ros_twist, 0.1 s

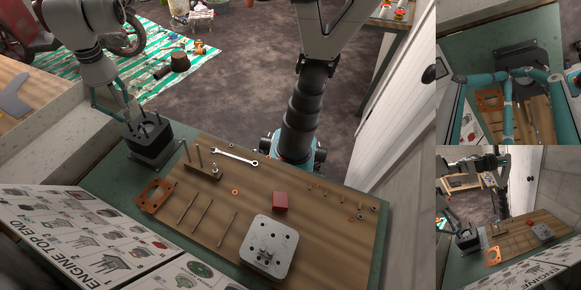R 465 -523 175, -1 0 -100, -56 83 1, 6, tips 0 -8 199, 11 4 199, -8 4 199. Base. Camera 846 -64 662, -57 -25 -78, -32 94 -7

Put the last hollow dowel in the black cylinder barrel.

twist: {linear: {x: -0.002, y: -0.003, z: -0.062}, angular: {x: 0.00, y: 0.00, z: 0.00}}
gripper: {position: 0.000}
thumb: {thumb_x: 0.000, thumb_y: -0.015, thumb_z: 0.008}
index: {index_x: 0.020, index_y: 0.005, index_z: 0.010}
middle: {middle_x: -0.015, middle_y: 0.000, middle_z: 0.010}
cmd_vel: {linear: {x: 0.000, y: 0.000}, angular: {z: 0.00}}
